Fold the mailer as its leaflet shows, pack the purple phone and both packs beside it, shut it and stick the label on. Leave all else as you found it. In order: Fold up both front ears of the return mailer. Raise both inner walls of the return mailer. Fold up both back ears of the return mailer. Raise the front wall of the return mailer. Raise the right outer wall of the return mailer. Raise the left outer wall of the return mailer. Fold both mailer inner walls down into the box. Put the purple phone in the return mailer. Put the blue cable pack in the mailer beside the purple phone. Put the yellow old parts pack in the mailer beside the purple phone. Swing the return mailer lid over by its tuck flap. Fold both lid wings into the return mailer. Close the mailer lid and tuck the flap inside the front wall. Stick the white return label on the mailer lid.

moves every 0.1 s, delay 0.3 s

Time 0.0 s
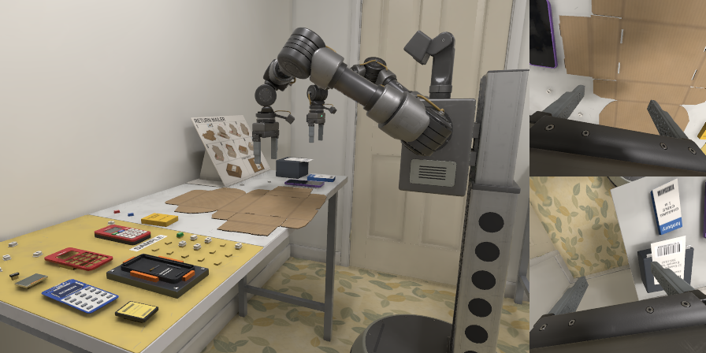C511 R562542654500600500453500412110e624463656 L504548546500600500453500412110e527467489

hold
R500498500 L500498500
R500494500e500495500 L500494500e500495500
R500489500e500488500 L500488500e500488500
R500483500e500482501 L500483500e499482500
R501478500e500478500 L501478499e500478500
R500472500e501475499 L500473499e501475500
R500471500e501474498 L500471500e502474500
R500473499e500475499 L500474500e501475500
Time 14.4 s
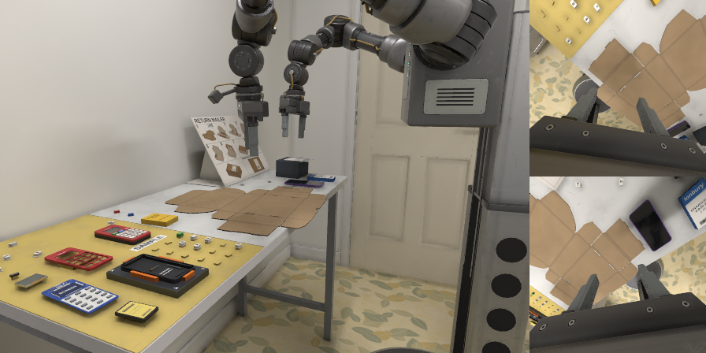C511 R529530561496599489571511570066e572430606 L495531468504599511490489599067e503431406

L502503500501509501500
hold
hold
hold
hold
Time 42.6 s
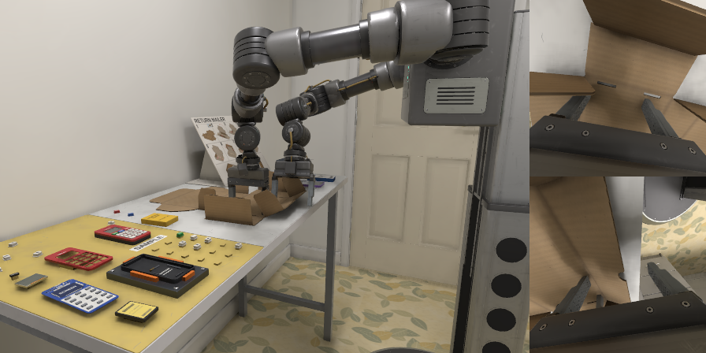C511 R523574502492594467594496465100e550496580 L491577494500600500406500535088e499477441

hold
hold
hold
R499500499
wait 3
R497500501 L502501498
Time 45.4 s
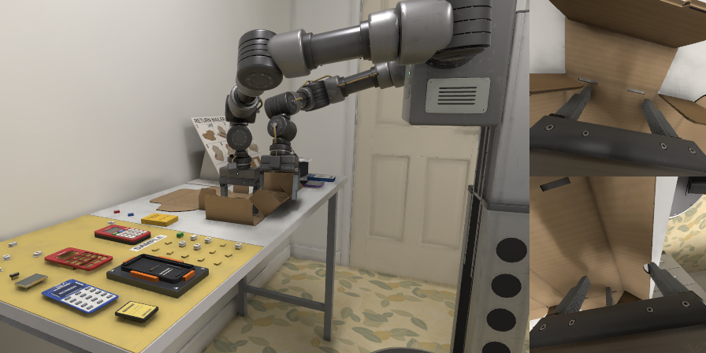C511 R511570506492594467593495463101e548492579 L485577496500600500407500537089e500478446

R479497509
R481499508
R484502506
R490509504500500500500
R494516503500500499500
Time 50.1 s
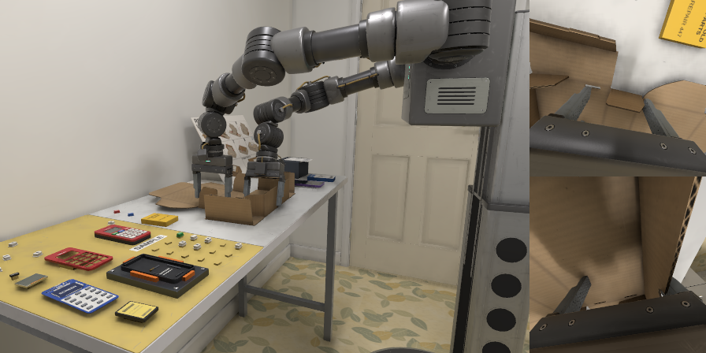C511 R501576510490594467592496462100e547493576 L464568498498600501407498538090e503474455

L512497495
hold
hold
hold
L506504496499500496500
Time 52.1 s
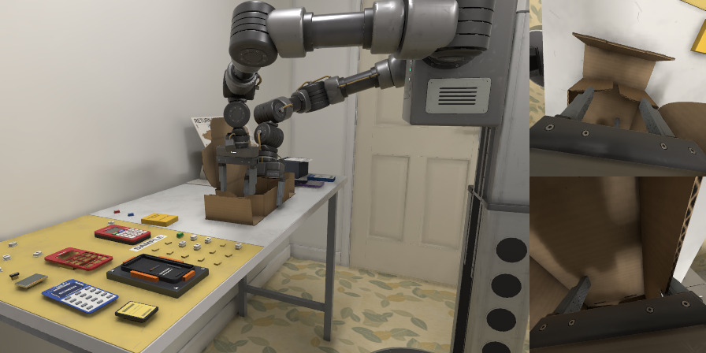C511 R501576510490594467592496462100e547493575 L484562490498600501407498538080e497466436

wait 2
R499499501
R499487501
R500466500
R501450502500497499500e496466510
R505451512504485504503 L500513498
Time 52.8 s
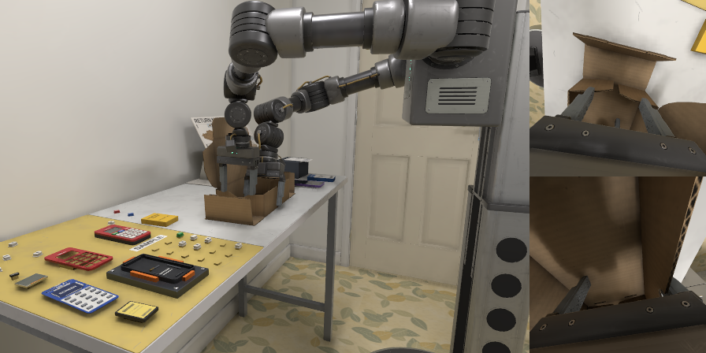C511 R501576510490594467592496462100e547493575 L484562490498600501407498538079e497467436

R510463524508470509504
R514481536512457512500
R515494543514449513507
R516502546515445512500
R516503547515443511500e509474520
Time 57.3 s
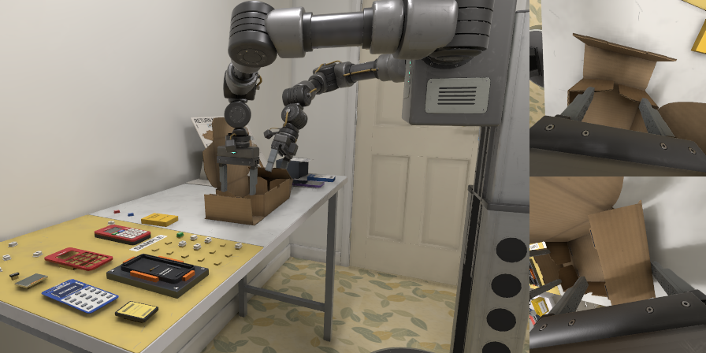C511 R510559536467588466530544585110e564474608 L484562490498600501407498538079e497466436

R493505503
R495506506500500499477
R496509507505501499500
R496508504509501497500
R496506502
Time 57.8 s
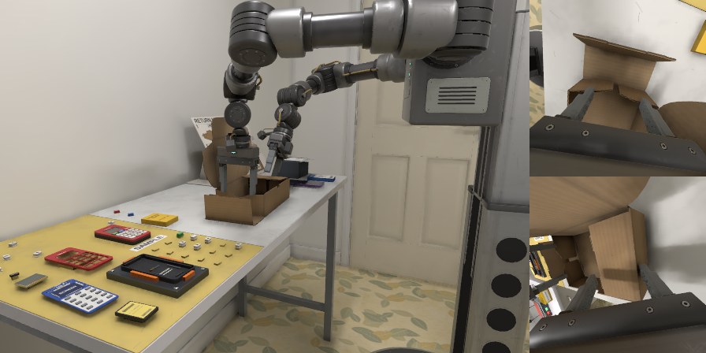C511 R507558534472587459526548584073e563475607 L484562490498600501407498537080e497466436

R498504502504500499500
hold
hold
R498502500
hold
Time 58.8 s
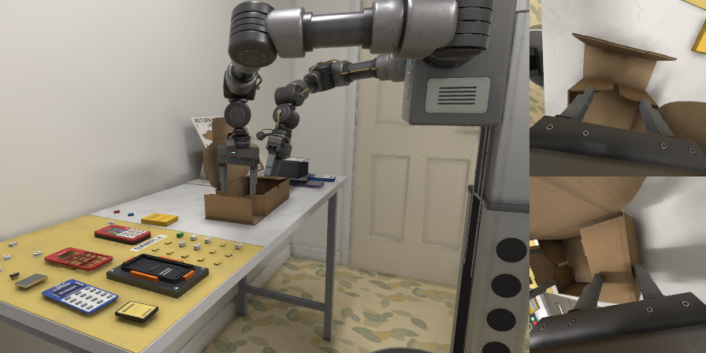C511 R507561537474591468528539588057e559473603 L484562490499600501407498538079e497466436

R497513501519503493500
R497513502518503493493
R498516503513502495500
R498522502506501498495
R499526503
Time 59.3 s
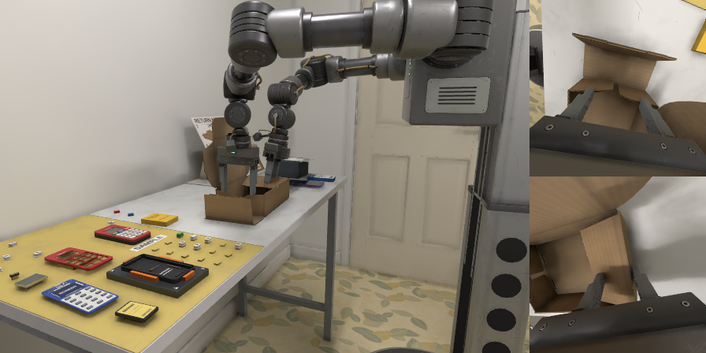C511 R507565537483598494535512593049e548470587 L484562490499600501407498538079e497466436

R499525502499500500490
R499518503499500500490
R499513501499500500490e501505501
R499509503
R500509505500500499490
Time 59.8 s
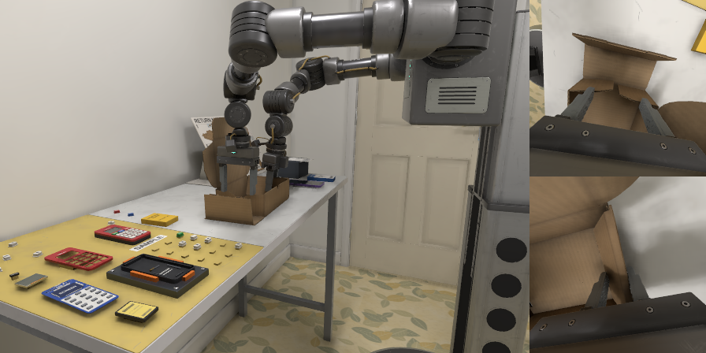C511 R507572538487599506537499593032e544473579 L484562490498600501407498538079e497466436

R501509507501500499490
R501509509502500499490 L500513498
R501509508502500499490
R500509507503500498490
hold
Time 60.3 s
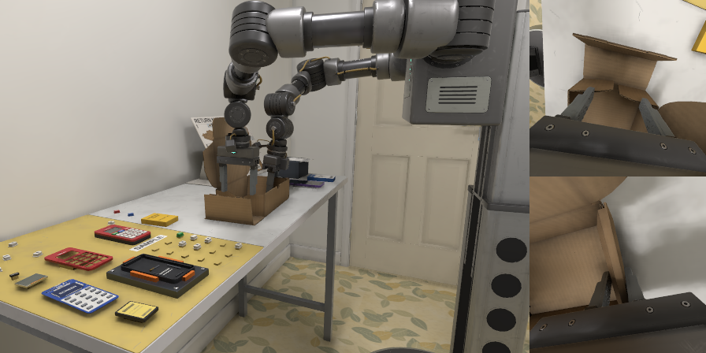C511 R508573539486599503537503593024e545473581 L484562490499600501407499538079e497466436

hold
hold
R500506506502500499500
R500502506500499500500
R500501506499499500500
R500500506500499500490
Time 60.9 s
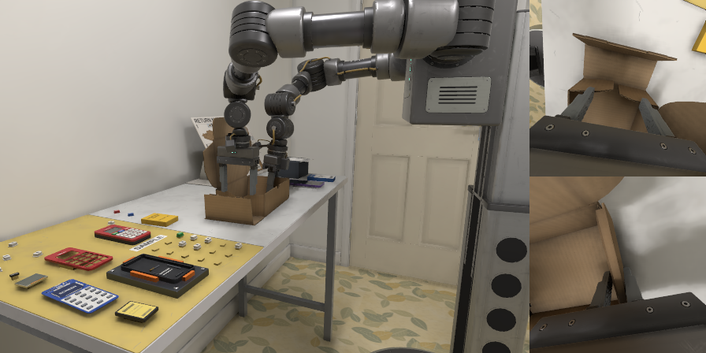C511 R508573540486599502537504593021e546474582 L484562490499600501407499538079e497466436

R500500505502500499491
R500501504504500498492
R500502504505500498492
R499504503505500498493
R499503503504500498494
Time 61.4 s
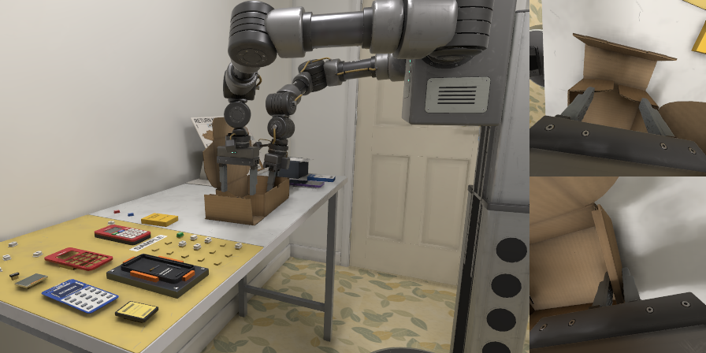C511 R508573540485599499536507593017e547474585 L484562490499600501407499537079e497466436

R499503502502500499494
hold
hold
hold
hold
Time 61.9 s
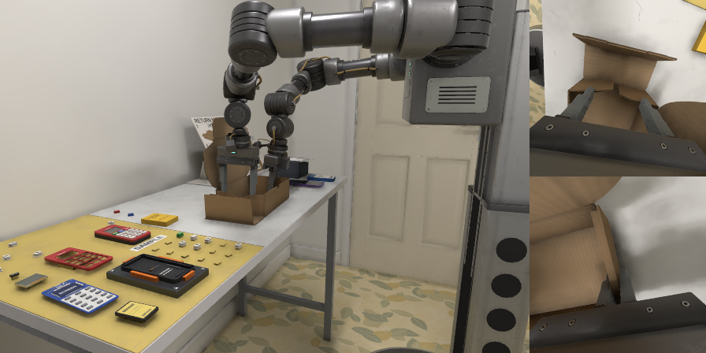C511 R508573541487599505537500593009e545473581 L484562490499600501407499538079e497466436

hold
L500503498
L500494498499503499507
L501487495500518499500
L503482492501534501513e499477489
L504486489502548502500e499476485
L504493488502553502507e499481484
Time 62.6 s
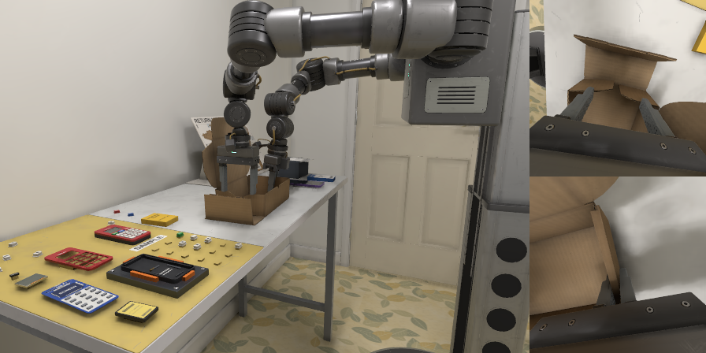C511 R508573541487599505536500593009e545473581 L484561490500600500408499539080e497466436

L504499487502557502500e499486483
L504501487501557503506e500486486
L504502487501556504500
L504501489501553505504
L503501491501546504500
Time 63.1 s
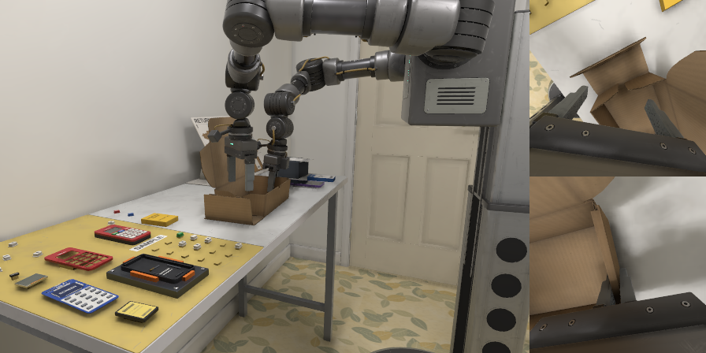C511 R508573541487599505536500593009e545473581 L486555485498600504459496591100e496456429

L503502493501535503500
L502502496500520502500
hold
L499500500
hold
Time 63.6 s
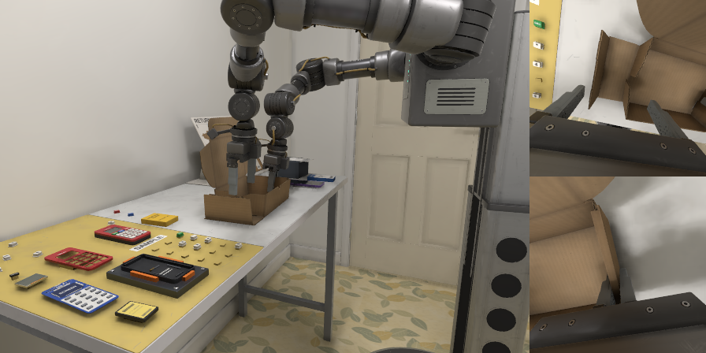C511 R508573541487599505536500593009e545473582 L488556479496600508539494592110e496452423

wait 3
L500500500
L501500500
hold
L500500500
hold
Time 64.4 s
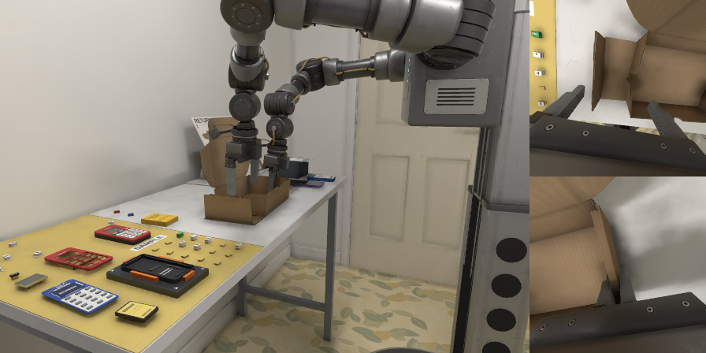C511 R508573541487599505536500593009e545473582 L488556479496600508545495589110e496451423

hold
L500513499500500499500
L500528499e498517507
L501544500499500498500e496535506
L502549502499501497500e497545507
L503542502
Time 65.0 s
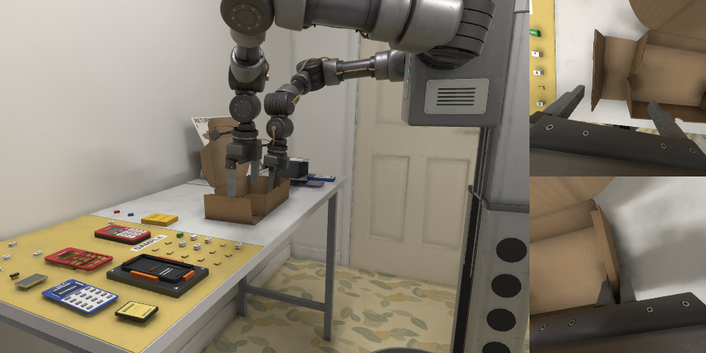C511 R508573541487599505536500593009e545473582 L489558479496600508545494589110e496452423

L502529502
L501513505500500500500
L503505507
L503501509
L503500509
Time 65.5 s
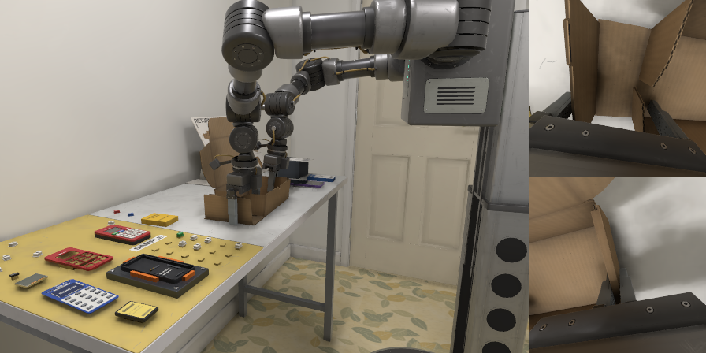C511 R508573541487599505536500593009e545473582 L489577479499600507546494589110e495468426

L502498507502500503500
L501497503504500508500
L500496501508500514500
L500494502511499518500
L497490503513492512500
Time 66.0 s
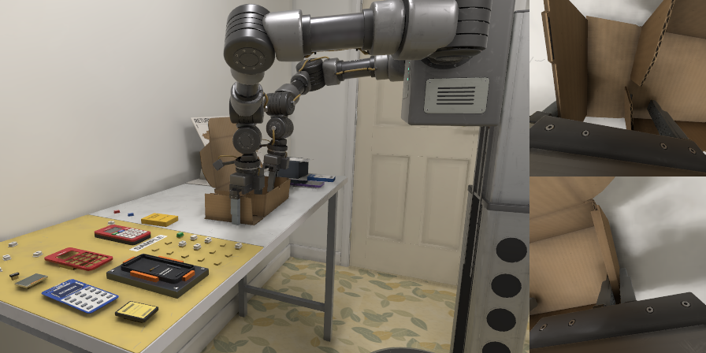C511 R508573541487599505536500593009e545473581 L491577483497600508546495589110e496470429

L495485505515485503500
L494482505517485495500
L496480504518490491500e502499455
L499479504518496490500e504498455
L500478505517499491500
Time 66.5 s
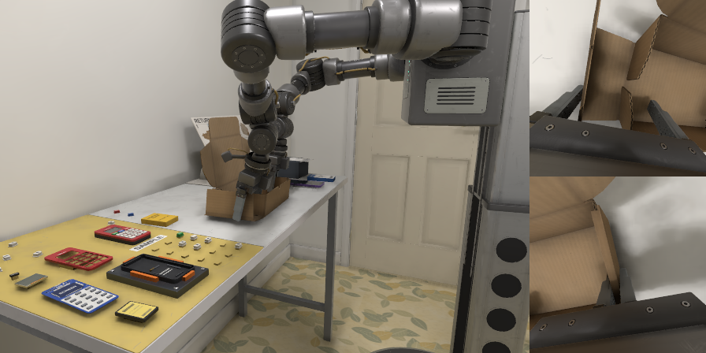C511 R508573541487599505536500593009e545473582 L489572484478594525535484592110e495470418

L503480507511502493500
L504485509505504494500
L505488513500504495500
L506492515498505495500
L508494517500510497500
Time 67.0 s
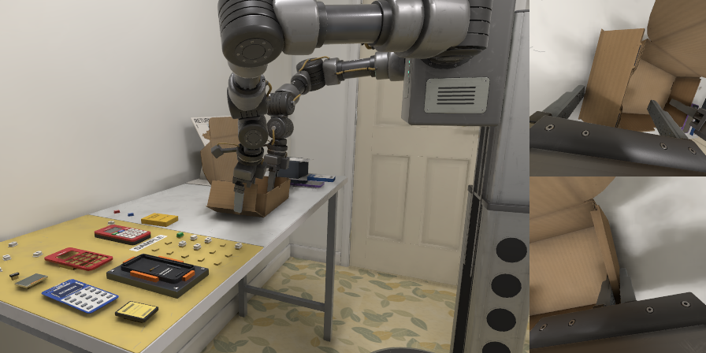C511 R508573541487599505536500593009e545473582 L489562485489588546527458587110e497469400

L508497517503515499500
L505496516506513498500
L502494515506507495482
L499496512504502495500
L497501508501501497462
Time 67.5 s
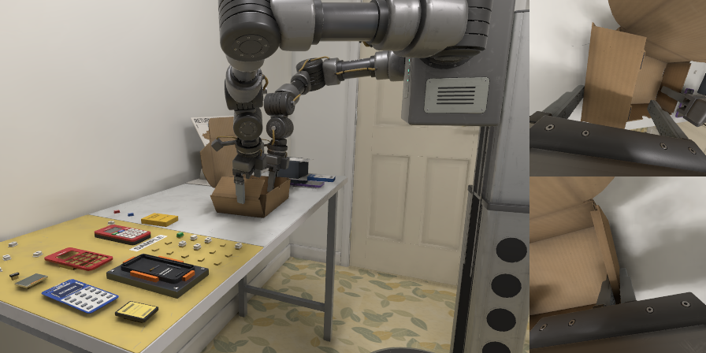C511 R508573541487599505536500593009e545473581 L492559492501588548538455581110e496467404

L495505502
L493506496499500500467
L494507494496499501500
L496507496492498503500
L497506498492499503500
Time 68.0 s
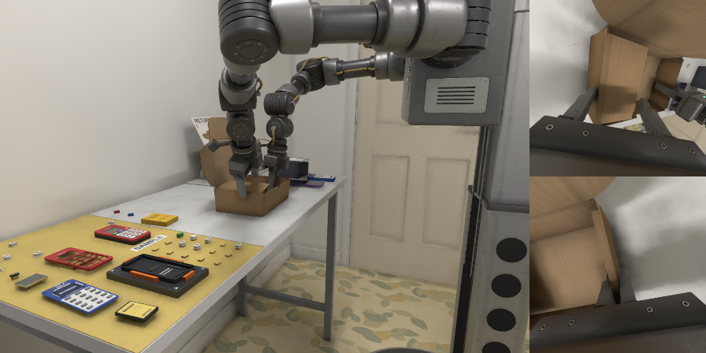C511 R508573542487599505537500593009e545473582 L491558495507586551538451578068e496468406

L499503499
hold
hold
hold
hold
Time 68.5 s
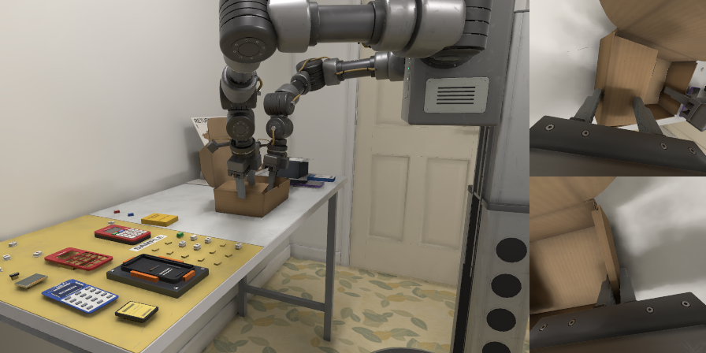C511 R508573542487599505537500593009e545473581 L490560494504590543538459583056e495467410

Re500501500 L499505500493498503497e499492519
L499509500485497506500
L499511501481497508496
L499511501480497508496
L499512500480497508500
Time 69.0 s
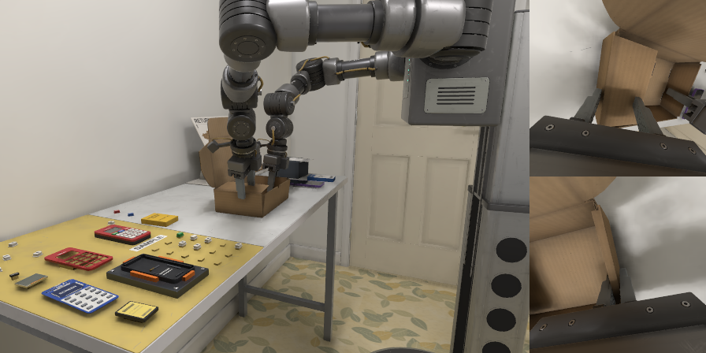C511 R508573541487599505537500593009e545473581 L490561493501592539538464585056e495466411

L498514499481497507493
L498518498487498505500
L498522498494499502494
L499524496
L499521497500500500492
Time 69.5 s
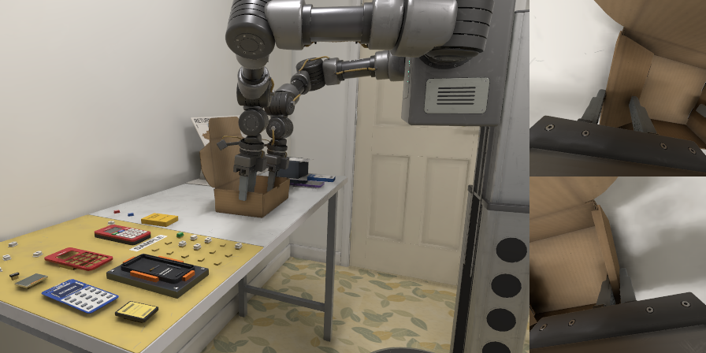C511 R508573541487599505537500593009e545473581 L489566493488599508536497593043e497462436

L499515496
L499508497500500500488
L498503495
L498501494500500499490
L497500493501501499490
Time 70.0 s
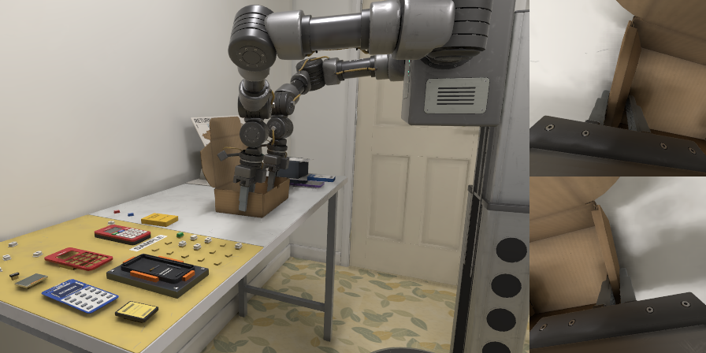C511 R508573541487599505537500593009e545473581 L489574491487599505536500593027e498467440

L497499492501501499490
L498499494499500500491
L498500496497500501492
L499501498496500501493
L499502500497499501495
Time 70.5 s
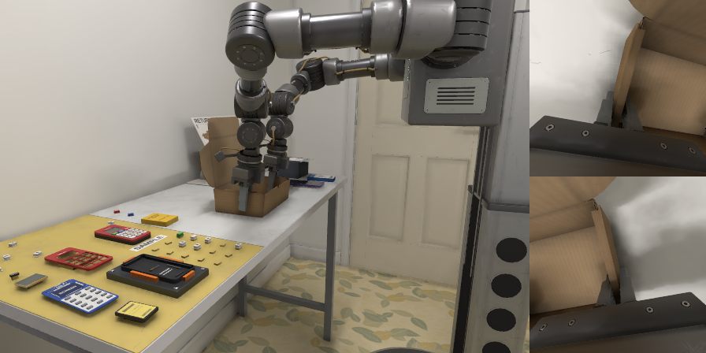C511 R508573541487599505537500593009e545473581 L488573489489599509537495593015e496467434

L500502500498499501495
L500502500499499500495
R500503501500500500500
L500501501500500500500
hold
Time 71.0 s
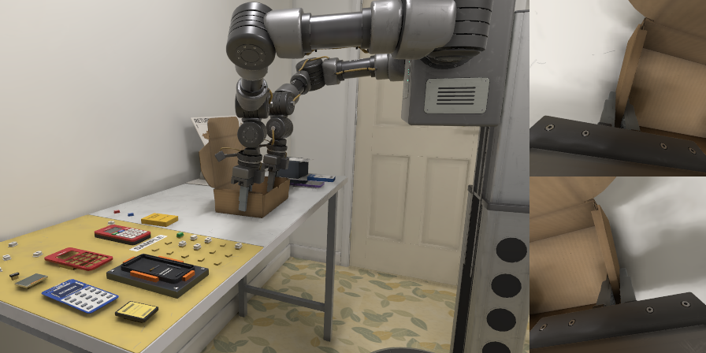C511 R508573541487599505537500593009e545473581 L488574489487599505536500593009e497467436

R499503503 L499501502
R497503505500499500500 L497501505500499500500
R494503510500498500500 L495501510
R492503515 L494501513
R492503517 L493501514500499500500
R494503516500499500500 L494501513
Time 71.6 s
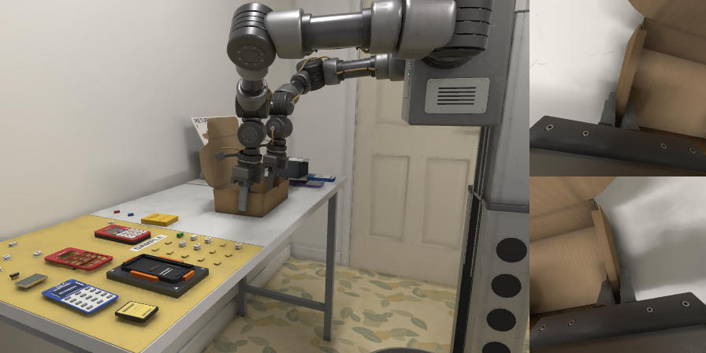C511 R507573542487599505536500593009e545473581 L487574489487599505536500593009e497467437

R496503512500499500506 L495501509500499500510
L497501504500499500506
hold
hold
R500500501 L500499499
